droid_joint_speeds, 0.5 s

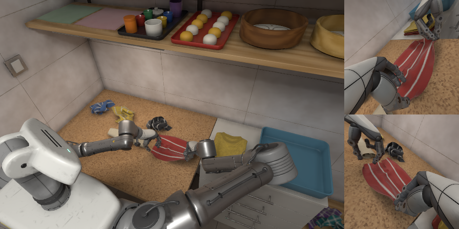R joints 81 59 -120 112 16 -16 100, 576 -141 853, -17 18 -97, 85 52 -6, 0, tips 17 43 135, 26 50 134, 8 55 136, -11 47 60. L joints 31 33 -49 117 28 -74 39, 573 68 850, -4 -5 -100, -86 51 1, 36, tips 14 -25 134, 26 -77 136, 6 -76 136, -11 -44 71. Torso joints 749. Base. Camera -28 -374 1806, 64 33 -69, 41 -91 -5

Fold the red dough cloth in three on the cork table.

[0.00, 0.00, 0.00, 0.00, 0.00, 0.00, 0.00, 1.00, 0.000, 0.000, 0.000, 0.000, 0.000, 0.000, 0.000, 0.000, 0.000, 0.000, 0.000, 0.000, -0.02, -0.02, -0.07, 0.04, -0.19, -0.06, 0.03, 0.67, 0.000, 0.000, 0.000, -0.002, 0.003, 0.000, 0.002, 0.000, -0.002, 0.000, 0.000, 0.000, 0.000, 0.000, 0.000, 0.000]
